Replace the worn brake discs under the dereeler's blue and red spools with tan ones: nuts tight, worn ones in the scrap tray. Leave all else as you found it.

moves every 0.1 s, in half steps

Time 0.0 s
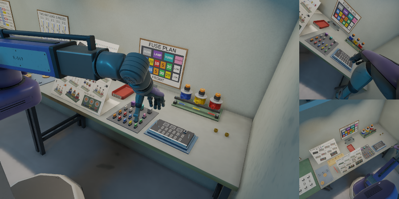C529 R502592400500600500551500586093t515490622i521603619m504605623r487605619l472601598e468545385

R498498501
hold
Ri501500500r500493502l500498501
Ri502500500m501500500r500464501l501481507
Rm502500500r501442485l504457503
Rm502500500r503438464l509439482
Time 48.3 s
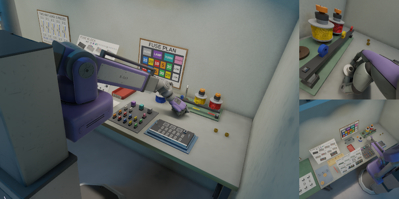C529 R562660508516594530588500452018t517521605i517575605m507532570r493529565l483531557e511604488

Rt498490505i498509506m500501511r499500503l500500505
Rm500502512r499502509l500499507
Rt499496503m500503510l499501509
Ri500502502m500503507r499502506l500501506
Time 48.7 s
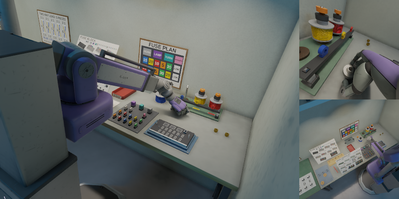C529 R562659508516594530588500452030t516513609i515581610m507535583r492530574l482530566e511604488

Rt499498501i500503502l500501504
Rm500501503r500501503l500501502
R500498500t498498501l500501502
R500482500l500501502
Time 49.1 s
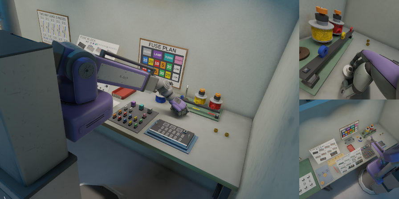C529 R562659508516594530588500452033t515512610i515583612m507536586r492532578l482532568e511603488

R501460502l500501503
R503430505500498500500t501500500
R507406517500492500500i500499499
R516396540500480500500t501501499
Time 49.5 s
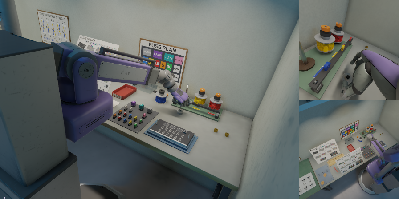C529 R563643511515594531590500456033t515511611i515583611m507536586r492532578l482532571e511592488

R525400568500466500500
R535418592502452499500
R540438606502446499500
R540452603502448499500
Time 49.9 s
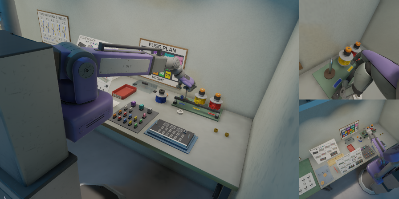C529 R570627531504594533599500488032t515512610i515583611m507536586r492532578l482532571e520578496

R535462592502454499500
R526472569503464500500
R518480546503476500500
R509490520503488500500
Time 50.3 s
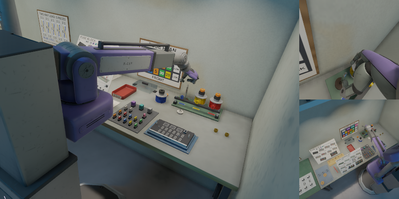C529 R574622544496594533599500511032t515512610i515583611m507536586r492532578l482532571e530573504

R505496507
R500498500502498499500
hold
hold
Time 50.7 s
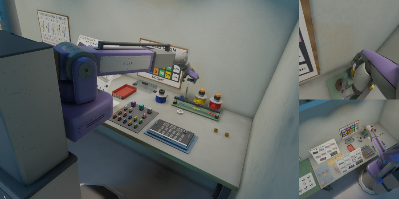C529 R575622545496594534599500513032t515512610i515583611m507536586r492532578l482532571e531573504

hold
R500516497
R502534499
R502552499
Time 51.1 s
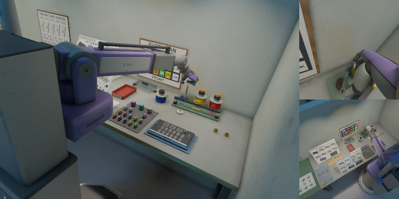C529 R575627545496594534599500512032t515512610i515583611m507536586r492532578l482532571e531576504

R499564498
R499572498
R499572498
R499572498
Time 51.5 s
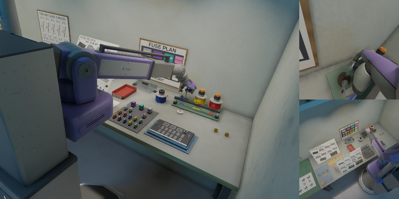C529 R575642545496594534599500512032t515512610i515583611m507536586r492532578l482532571e532589504

R499568498
R499560498
R499548498
R499534498
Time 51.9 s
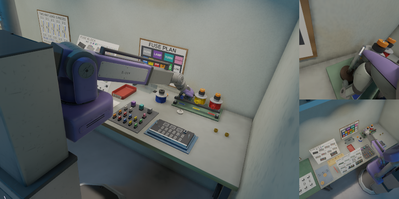C529 R575654545496594534599500512032t515512610i515583611m507536586r492532578l482532571e532600505

R500522497
hold
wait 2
R500504500t500505497i500497495
R500508500t501506497i501495495
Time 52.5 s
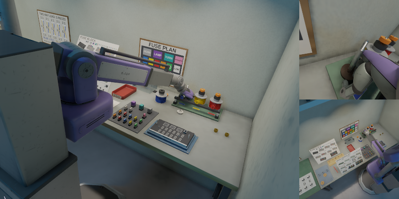C529 R575657545496594534599500512031t516513609i515582610m507536586r492532578l482532571e532603505

R498510501
R500508503t501505498i501496498
Rt499503500i500497500
R501506502t500508499i501491498m500499497r500499496l501499497
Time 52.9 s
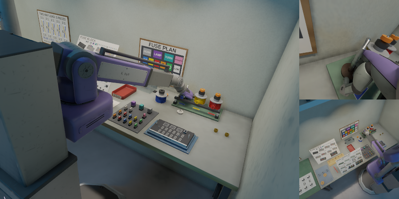C529 R575658545496594534599500512024t517518606i516579606m507536586r492532578l482532571e532604505

Rt500514497i502485496m500498496
Rt500516497i502484495m500498496r500499496l502499496
R500502500t501517495i503483493m500498496r500499496l502500496
R500498500m500498496r500499496l502500496
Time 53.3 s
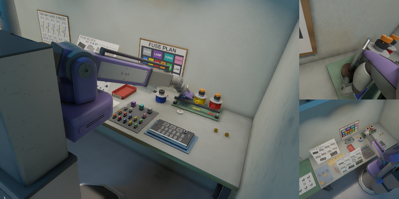C529 R575657545496594534599500512021t517519606i516577605m507534582r492531574l483531566e532604505

R500494500t501517495m500499496r500499496l501499496
R500490500m500499496r500499496l501499496
R500488500t501517494i502485495m500499496r500499496l500499496
R502482499m500499496r500499496
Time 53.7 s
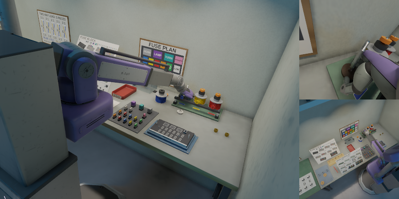C529 R575656545496594534599500512018t516520606i517575604m507532577r492529570l484530561e532602505

R502470499m500499496r500499496l500500498
R502458499m500500496r500499496l501501498
R502444499
R502438499m500500497r500500497l500501499
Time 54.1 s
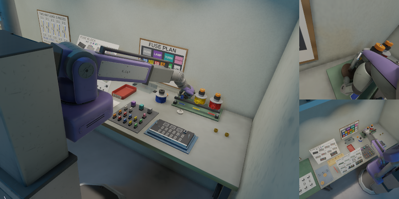C529 R575648545496594534599500512017t516521606i517574605m507532572r492528566l484531558e532595505

R499436498i503484494m500501498r500500497
R500434500
R502434499
R502434499t501515494i502485494m500500499r499501498l501500500
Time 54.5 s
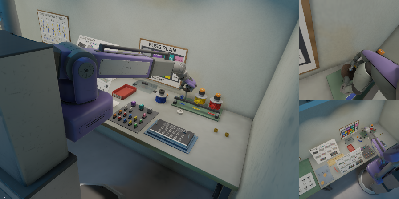C529 R575635545496594534599500512018t517521606i517574605m507533570r492528564l483531557e531584505

R502434499t501517493i502484493
R500432500
R490430500501498502500t500512495i502488495
R475428503501490502500t500508497i501492497
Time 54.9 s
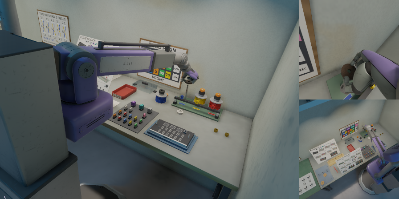C529 R574621545495594534599500513017t517521606i517575605m507533570r492529564l483531556e531572504

R440454508500474500500i501491497
R403488514501458502500t500510496i502489496r500500499
R383516518503450500500t500512496i502488495
R380534520503448500500t500513496i502486495
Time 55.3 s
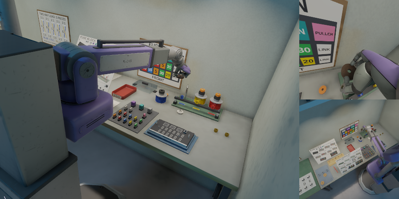C529 R556616548487594532593500538018t517521606i517575605m507533570r492529564l483531556e520568501

R378542521502448503500t501515495i503485493
R380542520501448504500t501516495i503483493
R379542519502448503500
R379540519502448503500
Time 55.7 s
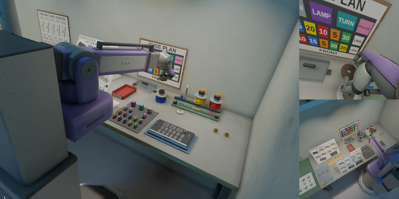C529 R530625553475594525572500569018t517521606i517575605m507533570r492529564l483531556e508576499

R379542519502448503500
R378542521502448503500
R378542521501448504500
R378542521501448504500
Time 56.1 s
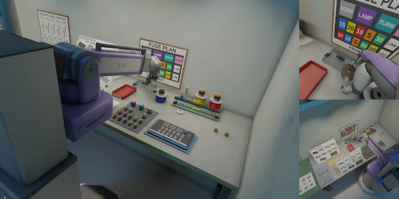C529 R504634557467593515542501591018t517521606i517575605m507533570r492529564l483531556e498583503

R377544520501446504500
R377542520502448503500
R392536519502454503500
R407532516501460504500
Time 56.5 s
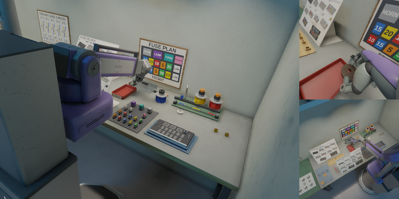C529 R479643561462593502506500600018t517521606i517575605m507533570r492529564l483531556e488590511

R429524510501470504500
R451516507501480502500
R475510503501488502500
Rt500512496i502488495
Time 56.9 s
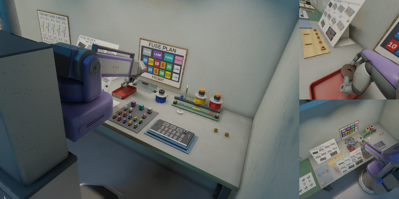C529 R468647563462592496490500599018t517521606i517575605m507533570r492529564l483531556e483594516

Rt499507498i501492497
hold
hold
R504512502t500508498
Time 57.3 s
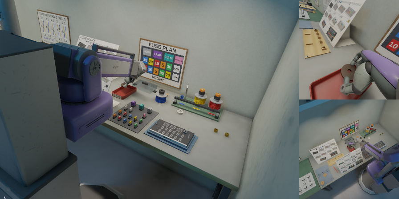C529 R468647563461592496489500599018t516520606i517574605m507533570r492529564l483531556e483594516

R508528504
R508540504t501510497i502491496
R504542499t501511496i502489495
R500534497t501513496i502487495
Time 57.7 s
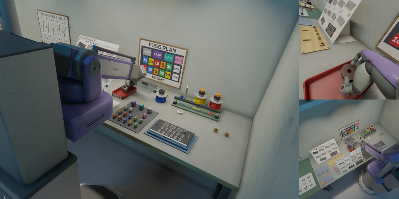C529 R469655564461592496489500599018t517520606i517574605m507533570r492529564l483531556e485601517

R500524497t501515495i502486494
Rt501517495i503485493
Rt501517494i503484493
R502498499
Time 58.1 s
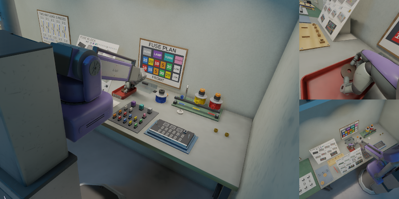C529 R469658563461592496489500599018t517520607i518574605m507533570r492529564l483531556e485604517

hold
Rt501515495i502486494
Rt500510497i501490496
Rt500505498i500495498
R499496498t500501500i501500500r500500501l499500500
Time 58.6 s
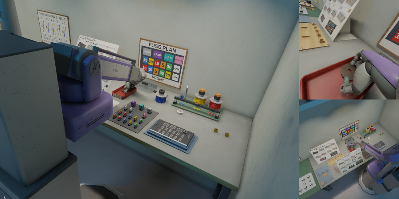C529 R469658563461592496489500599018t517520607i517574604m507533570r492529564l483531556e485604517

R499494498t500499500i500501500r500499500l500499500
R502494499t500499501r500500499l501500500
R502484499t500498501i500502500r500500499l501500500
R502468499t499497500i499504500m500501507r500500503l500501504
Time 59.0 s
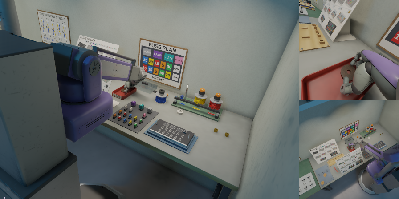C529 R469656564461592496489500599019t517519607i517575605m507533570r492528564l483531556e485602517

R500446497m500502509r499502509l500500505
R500424497m500502509l500501510
R500408497m500503509r499501505l500500505
R500400500m500502507r500501506l499501508
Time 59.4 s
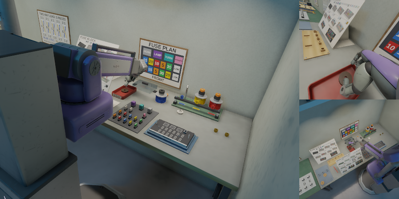C529 R469642563461592496490500599024t516517607i516579605m507535580r491530573l483531564e484590516

R493396505m500501506r500501503
R481392515r500501503l500501506
R460398533500502500500m500500502r500501502l500501502
R436416555500504500500l500501502
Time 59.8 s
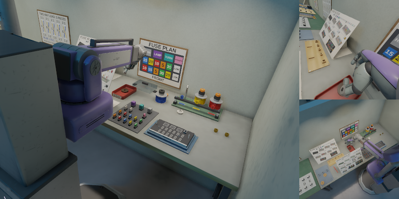C529 R465620567462592496490500600025t516517607i516579605m507536586r491531577l482532570e480572519

R416432568500504500500
R409442573500504500500
R405448574501506502500
R401454571503506500500
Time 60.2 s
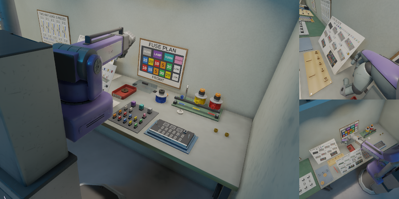C529 R446607582462593497494501600025t516517607i516579605m507536586r492532578l481532570e464561532

R395462566503506500500
R390466562503506500500
R386474557500506500500
R382480551
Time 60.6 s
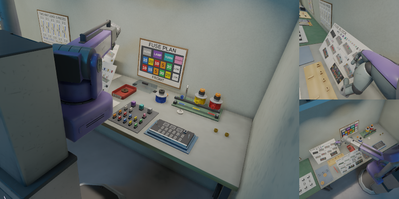C529 R423600596463593498498501600025t516517607i516579605m507536586r492532578l481532570e444555544

R379486543503504500500
R377494537503506500500
R375502531502506499500
R375508524502506499500
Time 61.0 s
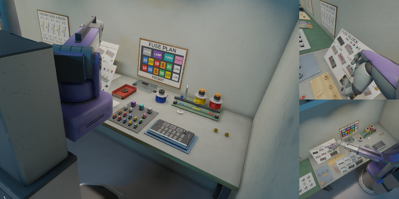C529 R396599605464593500501501600025t516517607i516579605m507536586r492532578l481532570e421554552

R373514518
R375520509501504502500
R373524503500504500500
R374528498502506499500
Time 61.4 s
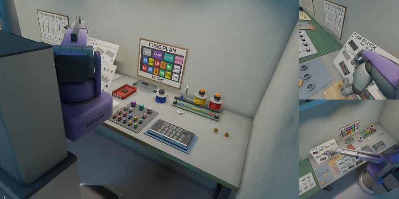C529 R369604608464593501505501600025t516517607i516579605m507536586r492532578l481532570e397558555

R377534495
R377540488501504502500
R383542482500504500500
R382548475500504500500
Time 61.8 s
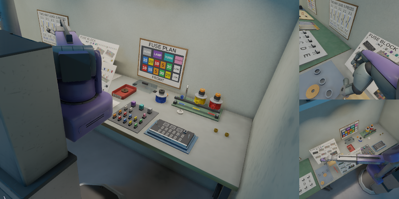C529 R343612606465594503508500600025t516517607i516579605m507536586r492532578l481532570e373565554

R387550471500504500500
R390556465502504499500
R395558458502504499500
R396562453500504500500
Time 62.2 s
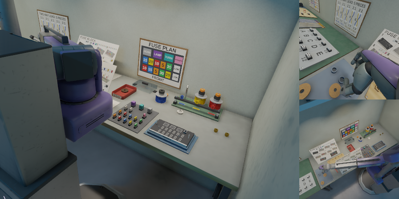C529 R319624599466594504511500599025t516517607i516579605m507536586r492532578l481532570e351576548

R398562452500504500500
R402564451500504500500
R406560453
R416554456500502500500
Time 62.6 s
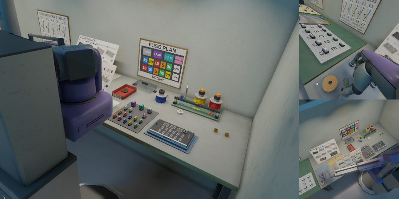C529 R298638589466594505514500599025t516517607i516579605m507536586r492532578l481532570e331588540

R433542466500502500500
R454530476500502500500
R473516485
hold
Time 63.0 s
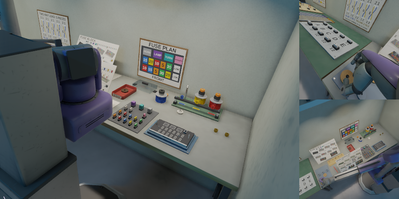C529 R286646584467594505515500599025t516517607i516579605m507536586r492532578l481532570e320594536

hold
hold
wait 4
R503498500
hold
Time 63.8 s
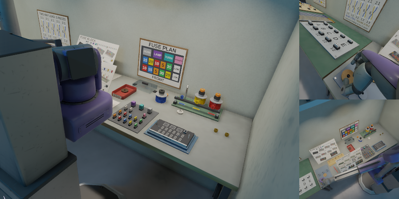C529 R286646584466594505515500599025t516517607i516579605m507536586r492532578l481532570e320594536

hold
hold
R509510503t499496503i499504506
R516524506t499495503
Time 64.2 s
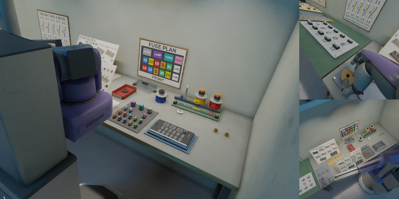C529 R287648585466594505515500599028t516515608i516581608m507536586r492532578l481532570e321595536

R513536505
R508538501
R504532499
R503520500
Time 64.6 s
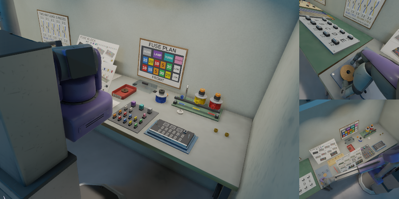C529 R289655585466594505515500599032t515512610i515583610m507536586r492532578l481532570e322602537

R502508499
hold
R502498499
hold
Rt500502498i500498498
R500500500t501506497i501495495
R500502500t501506497
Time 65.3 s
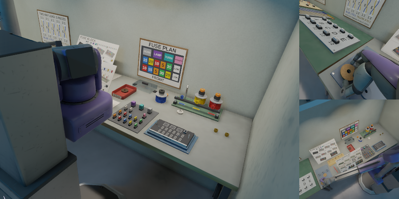C529 R289656585466594505515500599029t515514608i516580608m507536586r492532578l481532570e322603537

R500504500t501505498i501496497
R500502500t501504498i501497499
Rt500502500i500498500
Rt500508499i501492498m500499497r500499496l501499497
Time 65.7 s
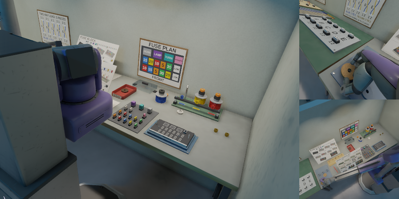C529 R288657585466594505515500599023t516518606i517578606m507536586r492532578l481532570e322604537

R502500499t501514497i502486495m500498496l502499496
Rt501516496i502485494m500498496r500499496
R502498499t502517495i503484494m500498496r500499496l502500496
R500496500m500498496r500499496l502500496
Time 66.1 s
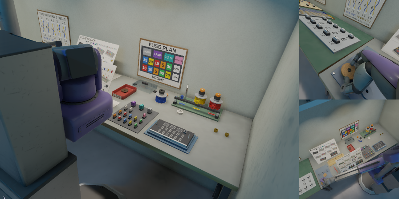C529 R288657585466594505515500599018t516520606i517574604m507534582r492531575l483531566e322604537

R500496500t501516494i502486495m500499496r500499496
R500492500m500499496r500499496l501499496
R502486499i502485494m500499496r500499496l500499496
R502480499m500499496r500499496
